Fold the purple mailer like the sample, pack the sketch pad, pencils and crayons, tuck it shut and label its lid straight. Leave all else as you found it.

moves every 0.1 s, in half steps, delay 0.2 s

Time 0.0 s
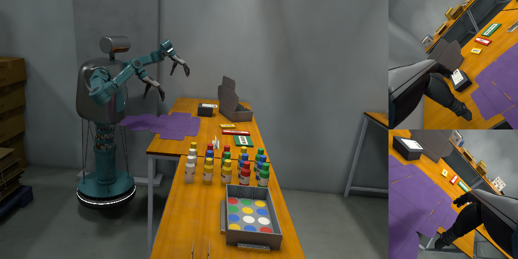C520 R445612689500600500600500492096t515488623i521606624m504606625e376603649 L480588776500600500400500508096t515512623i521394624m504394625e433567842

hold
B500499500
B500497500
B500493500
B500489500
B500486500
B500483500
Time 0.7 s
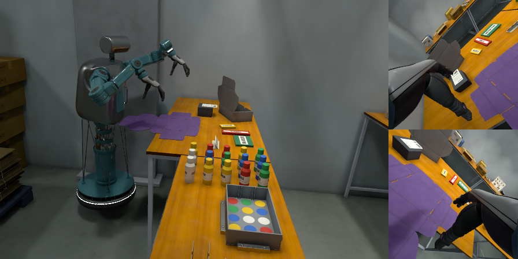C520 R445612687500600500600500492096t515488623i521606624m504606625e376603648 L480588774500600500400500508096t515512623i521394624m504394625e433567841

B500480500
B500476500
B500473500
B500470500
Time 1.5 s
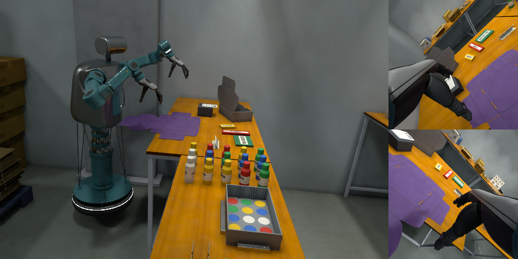C520 R444612667500600500600500492096t515488623i521606624m504606625e374604627 L479588754500600500400500508096t515512623i521394624m504394625e432567820

B500455500
B500452500
B500450500
B500448501
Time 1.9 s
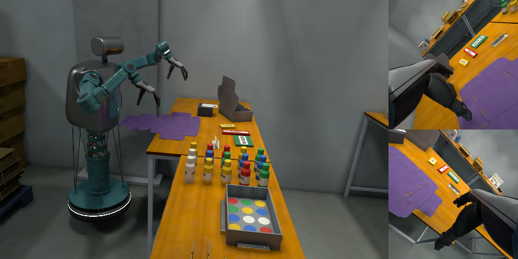C520 R442612648500600500600500492096t515488623i521606624m504606625e373604609 L477588735500600500400500508096t515512623i521394624m504394625e431567802

B501445501
B501443500
B500441500
B500439500
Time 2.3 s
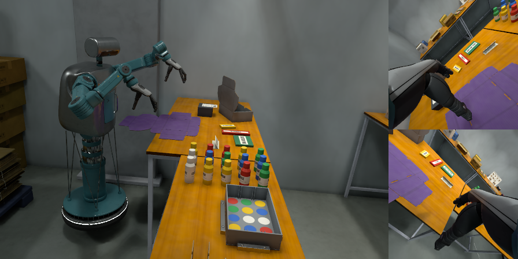C520 R441612626500600500600500493096t515488623i521606624m504606625e372603586 L476588713500600500400500507096t515512623i521394624m504394625e429567779

B500436500
B500435500
B500433500
B501432500
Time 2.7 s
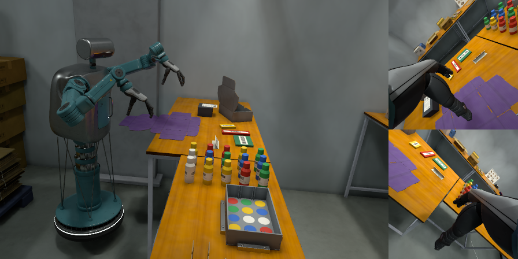C520 R439612598500600500600500492096t515488623i521606624m504606625e370603558 L474588685500600500400500507096t515512623i521394624m504394625e427567752

B501430500
B500429500
B500428500
B500428500
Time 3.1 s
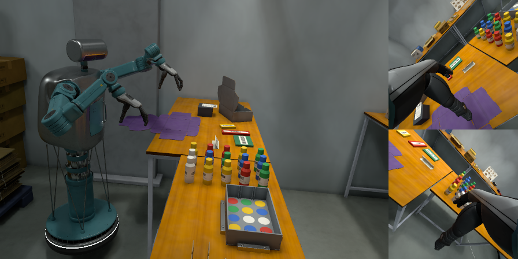C520 R437612568500600500600500492096t515488623i521606624m504606625e368603528 L472588655500600500400500507096t515512623i521394624m504394625e425567722

B501427501
B501426501
B500425500
B500425500
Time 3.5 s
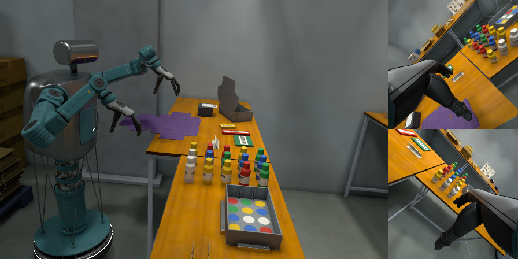C520 R435612536500600500600500493096t515488623i521606624m504606625e365603496 L470588623500600500400500507096t515512623i521394624m504394625e422567690

B500425500
B501425500
B501425500
B500425500
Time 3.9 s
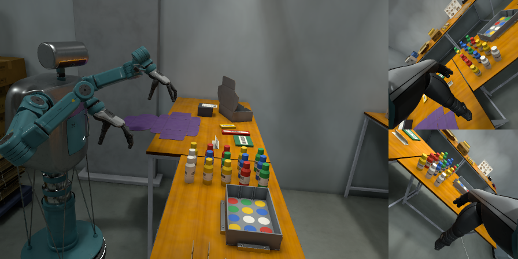C520 R432612503500600500600500493096t515488623i521606624m504606625e363603463 L467588590500600500400500507096t515512623i521394624m504394625e420567656

B500426500
B500427500
B501428500
B501428501
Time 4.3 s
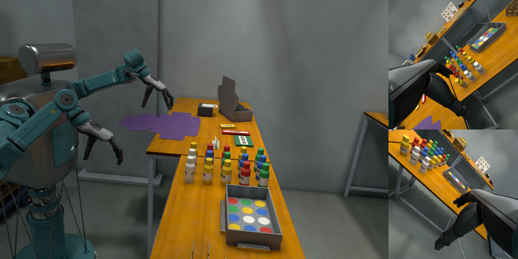C520 R430612469500600500600500493096t515488623i521606624m504606625e361604430 L465588556500600500400500507096t515512623i521394624m504394625e418567623

B500429501
B500430500
B500432500
B501434500
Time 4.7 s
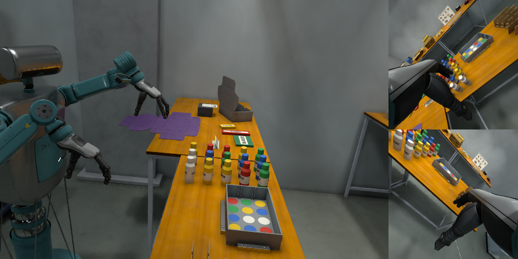C520 R428612438500600500600500493096t515488623i521606624m504606625e359604398 L463588525500600500400500507096t515512623i521394624m504394625e416567591

B501435500
B500437500
B500439500
B500441500
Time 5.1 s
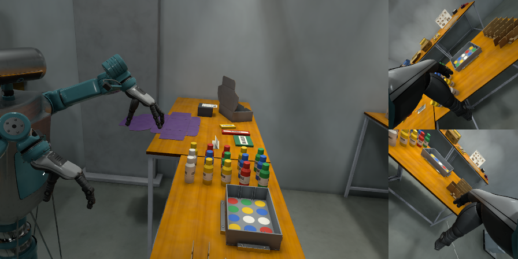C520 R426612408500600500600500493096t515488623i521606624m504606625e357603368 L461588495500600500400500507096t515512623i521394624m504394625e414567562

B500443500
B500445500
B501447500
B501450500
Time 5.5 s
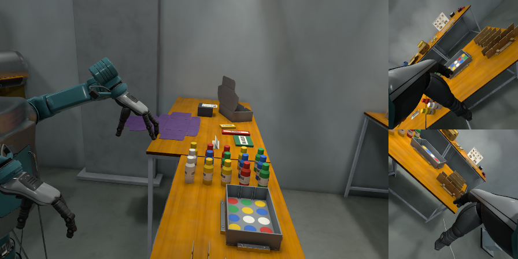C520 R424612381500600500600500493096t515488623i521606624m504606625e355603342 L459588469500600500400500507096t515512623i521394624m504394625e412567535

B500453500
B500456501
B500458501
B500461500
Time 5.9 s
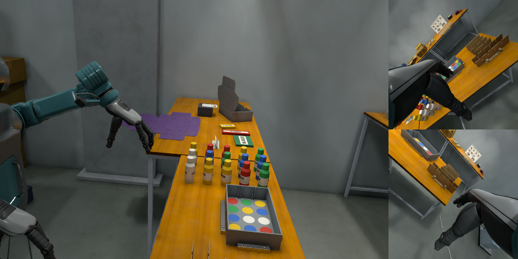C520 R423612359500600500600500493096t515488623i521606624m504606625e354604319 L458588446500600500400500507096t515512623i521394624m504394625e410567513

B500464500
B500467500
B500470500
B500473500
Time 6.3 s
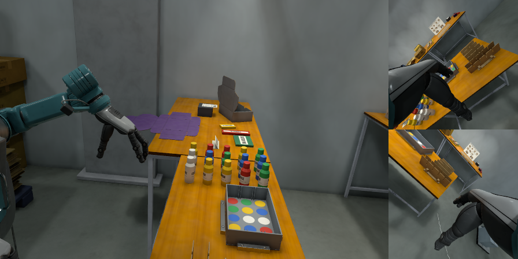C520 R422612341500600500600500493096t515488623i521606624m504606625e353604302 L456588429500600500400500507096t515512623i521394624m504394625e409567495

B500477500
B500480500
B501483500
B501486500
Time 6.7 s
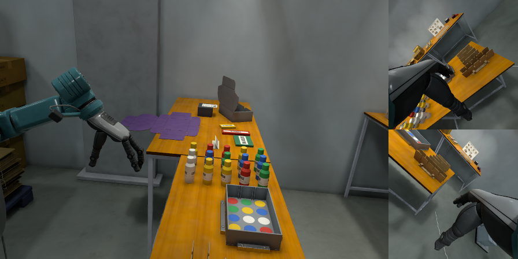C520 R421612329500600500600500493096t515488623i521606624m504606625e352603290 L456588417500600500400500507096t515512623i521394624m504394625e408567483

B500490500
B500494500
B500497500
hold
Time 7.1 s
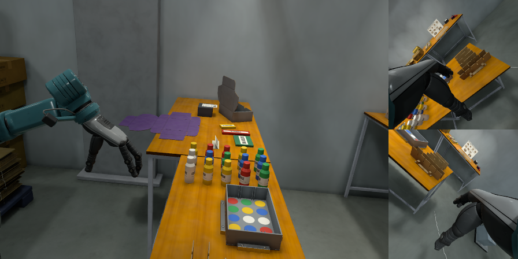C520 R421612323500600500600500493096t515488623i521606624m504606625e352604283 L455588410500600500400500507096t515512623i521394624m504394625e408567477

hold
hold
hold
B500498502
B501494504
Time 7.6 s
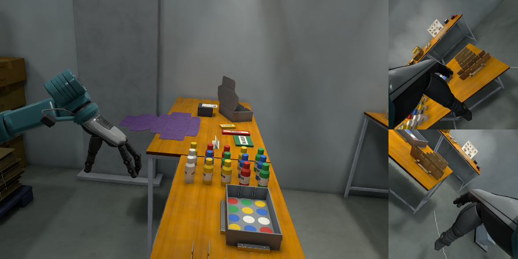C520 R421612323500600500600500493096t515488623i521606624m504606625e352603283 L455588410500600500400500507096t515512623i521394624m504394625e408567476

B501489507
B502485510
B503482513
B503479516
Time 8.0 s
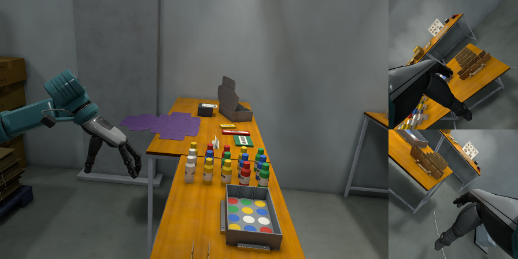C520 R422612321500600500600500495096t515488623i521606624m504606625e353603281 L455588409500600500400500505096t515512623i521394624m504394625e407567475

B503475519
B504471521
B505467523
B505463526
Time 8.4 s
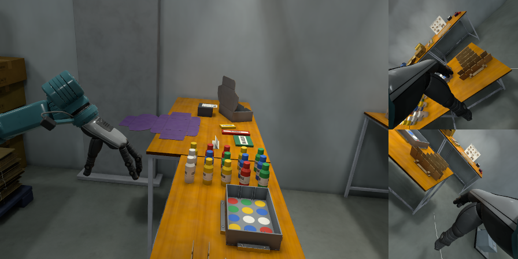C520 R428612317500600500600500500096t515488623i521606624m504606625e361604273 L456588406500600500400500500096t515512623i521394624m504394625e405567470

B506460529
B506457531
B507454533
B508451536
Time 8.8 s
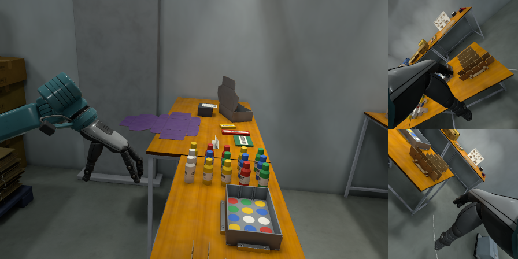C520 R437612310500600500600500508096t515488623i521606624m504606625e373604261 L458588401500600500400500492096t515512623i521394624m504394625e402567461

B508448538
B508446539
B509443541
B510441543
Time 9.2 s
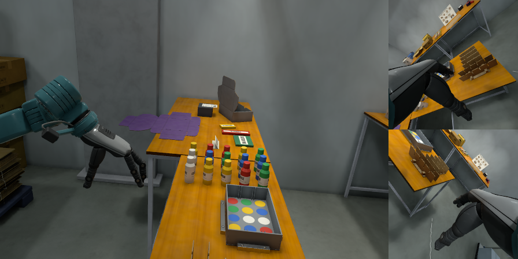C520 R451612302500600500598500519096t515488623i521606624m504606625e392604247 L461588395500600500402500481096t515512623i521394624m504394625e399567449

B510438545
B510436547
B511434548
B511433549
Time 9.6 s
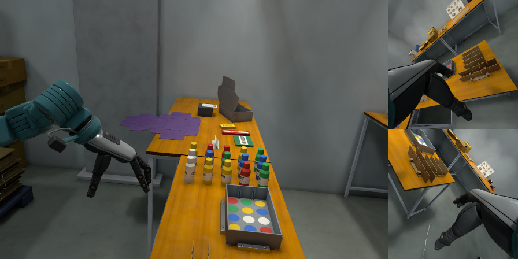C520 R468612295500600500595500532096t515488623i521606624m504606625e416604233 L466588388500600500405500468096t515512623i521394624m504394625e396567433

B512431550
B512430551
B512429551
B512428552
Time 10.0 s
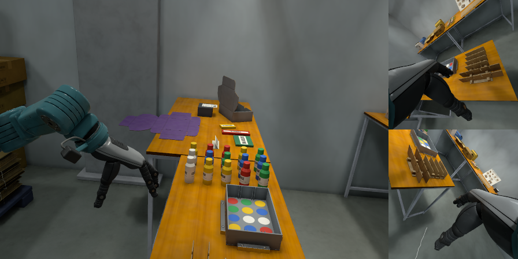C520 R488612289500600500589500546096t515488623i521606624m504606625e447604220 L472588382500600500411500453096t515512623i521394624m504394625e396567416

B512427553
B512427554
B513427553
B513427553
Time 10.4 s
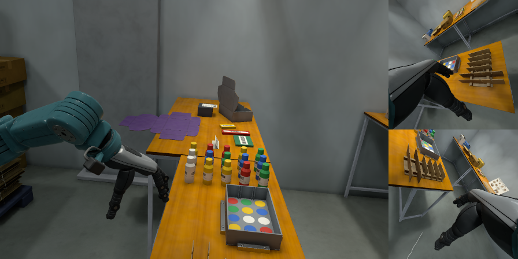C520 R511612287500600500580500560096t515488623i521606624m504606625e481604212 L479588375500600500420500440096t515512623i521394624m504394625e400567397

B512427553
B512427553
B512428553
B512428552
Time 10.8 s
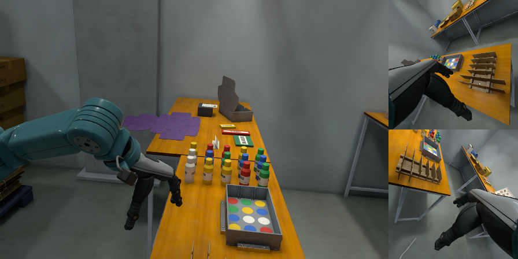C520 R534612288500600500569500573096t515488623i521606624m504606625e516604210 L488588370500600500431500427096t515512623i521394624m504394625e406567378

B512429551
B512431550
B511433549
B511434548
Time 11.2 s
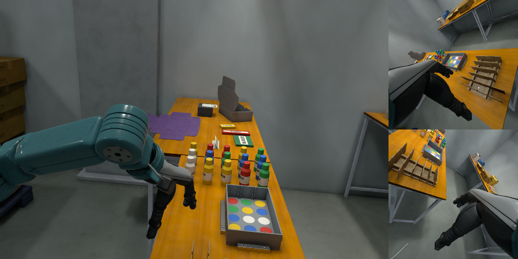C520 R555612293500600500556500583096t515488623i521606624m504606625e551604213 L497588367500600500444500417096t515512623i521394624m504394625e415567362

B511435547
B510437546
B510440544
B509442542
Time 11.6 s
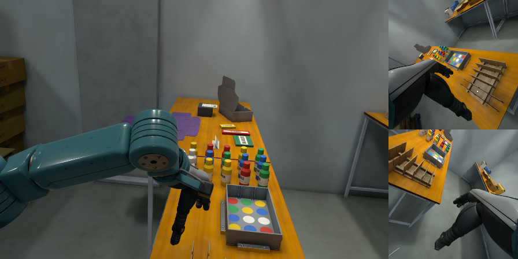C520 R574612301500600500543500590096t515488623i521606624m504606625e582604221 L506588365500600500457500410096t515512623i521394624m504394625e425567348

B509445540
B508447538
B508450536
B507453534
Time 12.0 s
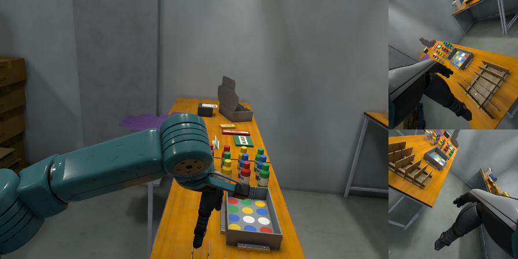C520 R590612310500600500532500595096t515488623i521606624m504606625e608604232 L514588365500600500469500405096t515512623i521394624m504394625e436567337

B506456532
B506459530
B506463527
B505467524
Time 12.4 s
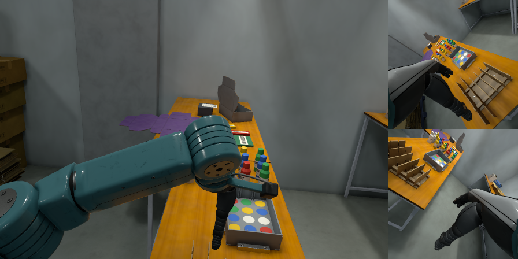C520 R601612318500600500522500598096t515488623i521606624m504606625e629604243 L520588365500600500479500402096t515512623i521394624m504394625e446567329

B504470522
B503473520
B503477517
B503481514
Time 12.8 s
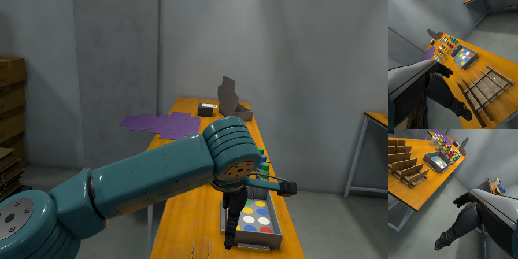C520 R609612325500600500514500599096t515488623i521606624m504606625e642604253 L524588366500600500486500401096t515512623i521394624m504394625e454567324

B502485511
B501489508
B501492505
hold
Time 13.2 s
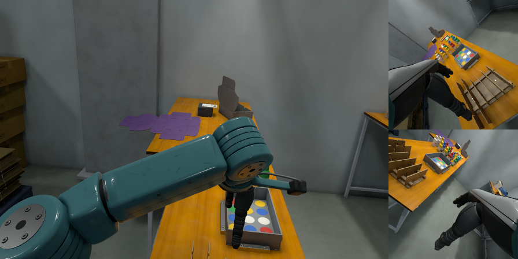C520 R613612329500600500510500599096t515488623i521606624m504606625e650604259 L527588367500600500490500401096t515512623i521394624m504394625e458567322

hold
hold
hold
hold
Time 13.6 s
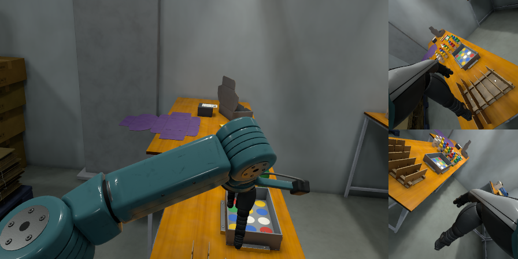C520 R613612330500600500510500600096t515488623i521606624m504606625e652604260 L527588367500600500490500400096t515512623i521394624m504394625e459567321

hold
B500499501
B500495504
B500491508
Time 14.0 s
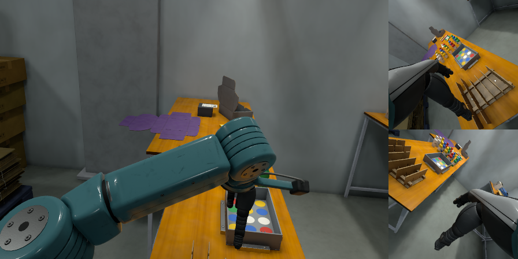C520 R613612330500600500510500600096t515488623i521606624m504606625e652604260 L527588367500600500490500400096t515512623i521394624m504394625e459567321

B500486511
B500481515
B500477519
B500473522
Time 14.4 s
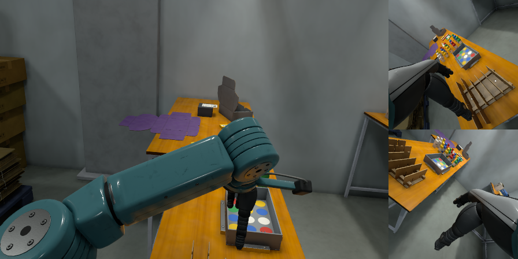C520 R615612332500600500507500600096t515488623i521606624m504606625e654604262 L528588367500600500493500400096t515512623i521394624m504394625e461567320

B500470525
B500466528
B501462532
B501457535
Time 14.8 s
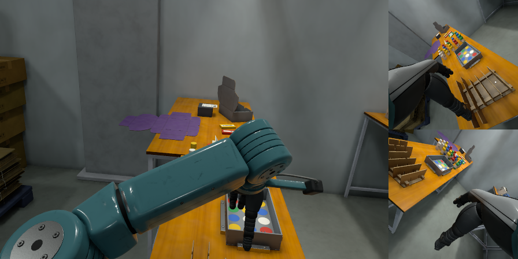C520 R620612338500600500500500600096t515488623i521606624m504606625e663604270 L530588366500600500500500400096t515512623i521394624m504394625e466567315

B501454538
B501451540
B501448543
B501445546
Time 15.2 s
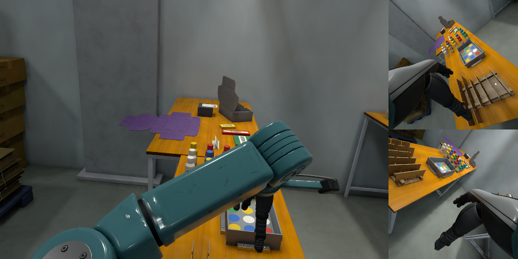C520 R626612347500600500489500599096t515488623i521606624m504606625e676604285 L534588365500600500511500401096t515512623i521394624m504394625e476567308

B502442548
B502439550
B502436552
B502434554
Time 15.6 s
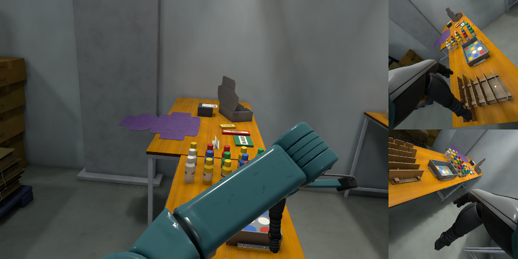C520 R632612360500600500475500597096t515488623i521606624m504606625e690604305 L538588365500600500525500403096t515512623i521394624m504394625e489567300

B503433556
B503431557
B503430558
B503429559
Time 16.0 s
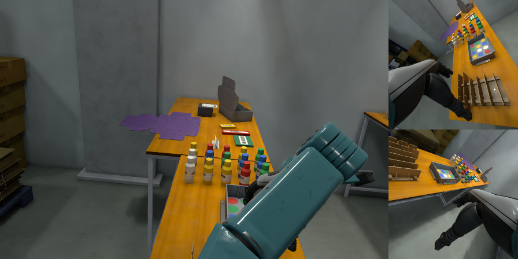C520 R637612377500600500459500591096t515488623i521606624m504606625e704604332 L544588366500600500541500409096t515512623i521394624m504394625e506567293

B503427560
B503426560
B503426561
B503427561
